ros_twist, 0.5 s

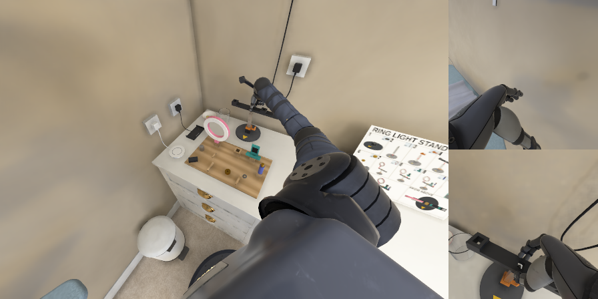R 558 -676 205, 23 7 -97, 32 -95 0, 26, tips 15 26 124, 23 67 125, 6 67 125, -10 42 56, -22 42 51. L 428 500 429, 76 -21 -62, -26 -96 0, 96, tips 15 12 123, 21 -106 124, 4 -106 125, -13 -107 122, -28 -104 102. Base. Head -42 49. Camera 108 -52 705, 48 -43 -76, -67 -74 0

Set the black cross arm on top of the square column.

right_twist: {linear: {x: 0.000, y: 0.000, z: -0.025}, angular: {x: 0.00, y: 0.00, z: 0.00}}
right_gripper: {position: 0.012}
right_thumb: {thumb_x: 0.000, thumb_y: 0.000, thumb_z: 0.000}
right_index: {index_x: 0.000, index_y: 0.000, index_z: 0.000}
right_middle: {middle_x: 0.000, middle_y: 0.000, middle_z: 0.000}
right_ring: {ring_x: 0.000, ring_y: 0.000, ring_z: 0.000}
right_little: {little_x: 0.000, little_y: 0.000, little_z: 0.000}
left_twist: {linear: {x: 0.000, y: 0.000, z: 0.000}, angular: {x: 0.00, y: 0.00, z: 0.00}}
left_gripper: {position: 0.096}
left_thumb: {thumb_x: 0.000, thumb_y: 0.000, thumb_z: 0.000}
left_index: {index_x: 0.000, index_y: 0.000, index_z: 0.000}
left_middle: {middle_x: 0.000, middle_y: 0.000, middle_z: 0.000}
left_ring: {ring_x: 0.000, ring_y: 0.000, ring_z: 0.000}
left_little: {little_x: 0.000, little_y: 0.000, little_z: 0.000}
cmd_vel: {linear: {x: 0.000, y: 0.000}, angular: {z: 0.000}}
head: {pan: 0.00, tilt: 0.00}
